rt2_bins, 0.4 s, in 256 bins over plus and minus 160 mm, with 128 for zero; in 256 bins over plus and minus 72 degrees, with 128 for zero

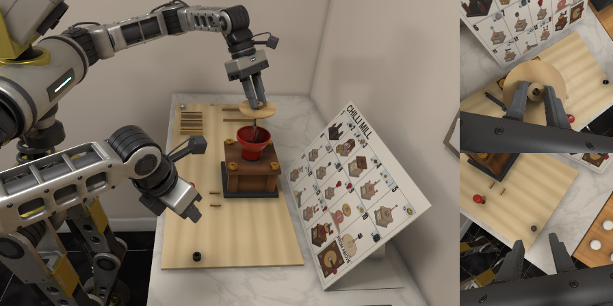R 433 -220 224, 27 38 -88, 82 -58 0, 38. L 552 138 281, 38 -26 -89, -58 -81 0, 25. Camera 531 -693 706, -4 81 -58, 99 9 6

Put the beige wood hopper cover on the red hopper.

0 128 128 128 128 128 128 168 129 128 122 128 128 128 255
